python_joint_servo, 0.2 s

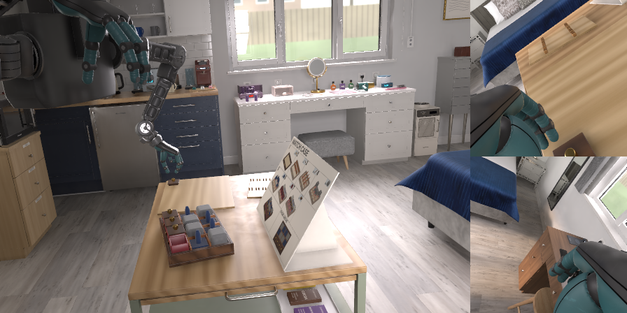R joints 76 66 -49 89 -108 83 -163, 598 -448 556, 0 0 -100, 100 0 0, 96, tips 15 -12 123, 21 106 124, 4 106 125, -13 107 122. L joints -6 89 -99 122 -51 -67 158, 50 442 68, 0 -3 -100, -87 -49 1, 22, tips 15 -28 125, 24 -66 125, 7 -65 126, -10 -40 66. Torso joints 518. Base. Camera 1032 -936 590, -42 87 -28, 91 41 -7
right.servo_j([1.334, 1.161, -0.848, 1.559, -1.881, 1.457, -2.847])
right.gripper.move(0.096)
right.move_thumb(0.015, -0.012, 0.123)
right.move_index(0.021, 0.106, 0.124)
right.move_middle(0.004, 0.106, 0.125)
right.move_ring(-0.013, 0.107, 0.122)
left.servo_j([-0.104, 1.556, -1.721, 2.126, -0.883, -1.161, 2.753])
left.gripper.move(0.022)
left.move_thumb(0.015, -0.028, 0.125)
left.move_index(0.024, -0.066, 0.125)
left.move_middle(0.007, -0.065, 0.126)
left.move_ring(-0.010, -0.040, 0.066)
torso.move(0.518)
base.move(0.000, 0.000, 0.000)

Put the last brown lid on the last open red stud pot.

left.servo_j([-0.104, 1.549, -1.720, 2.118, -0.879, -1.160, 2.751])
left.move_ring(-0.010, -0.041, 0.066)
